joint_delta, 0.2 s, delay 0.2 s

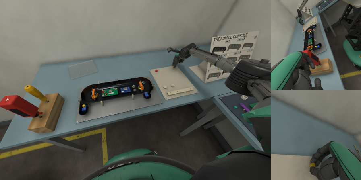R joints 73 50 -80 50 58 -44 42, 649 -498 31, 0 -1 -100, 87 -49 1, 6, tips 15 34 124, 24 56 125, 7 55 125, -10 41 61, -21 40 55. L joints 43 108 -46 98 141 -78 -87, 342 460 222, -1 0 -100, -26 97 0, 16, tips 17 -25 107, 17 -68 108, 6 -43 74, -10 -41 66, -21 -39 59. Torso joints 274. Base. Head -15 47. Camera 117 -20 516, 59 -18 -79, -25 -97 2

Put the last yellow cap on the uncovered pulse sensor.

R530595523679504424485494t500505499i499497499m500498499r500500500l500500500 L500500500500500500500499t500500500i500500500m500500500r500500500l500500500
